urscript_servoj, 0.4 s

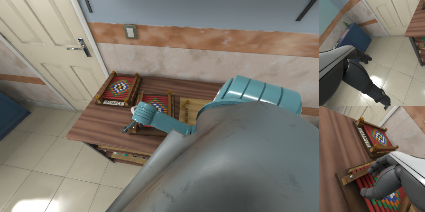R joints 0 17 -19 134 -14 -100 46, 371 -231 907, 0 0 -100, 89 -45 -1, 42, tips 15 18 124, 24 76 125, 6 75 125. L joints 119 93 -105 142 68 -73 52, 367 336 1105, 0 0 -100, -100 0 0, 96, tips 15 12 123, 21 -106 124, 4 -106 125. Torso joints 367. Base. Head -52 51. Camera 96 -59 1417, 39 -49 -78, -78 -62 0
servoj([0.0038, 0.2912, -0.3394, 2.3440, -0.2402, -1.7375, 0.7968]) # right
rq_move(143) # right
set_thumb([0.015, 0.018, 0.124]) # right
set_index([0.024, 0.076, 0.125]) # right
set_middle([0.006, 0.075, 0.125]) # right
servoj([2.0704, 1.6318, -1.8246, 2.4866, 1.1855, -1.2719, 0.9117]) # left
rq_move(0) # left
set_thumb([0.015, 0.012, 0.123]) # left
set_index([0.021, -0.106, 0.124]) # left
set_middle([0.004, -0.106, 0.125]) # left
set_torso([0.367])
set_base([0.000, 0.000, 0.0000])
set_head([-0.9001, 0.8955])

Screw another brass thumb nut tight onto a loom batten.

servoj([-0.2461, 0.5726, 0.0340, 2.3904, 0.2005, -1.4454, 0.6486]) # right
rq_move(142) # right
set_middle([0.006, 0.076, 0.125]) # right
servoj([2.0696, 1.6322, -1.8254, 2.4875, 1.1836, -1.2720, 0.9123]) # left
set_head([-0.8982, 0.8950])
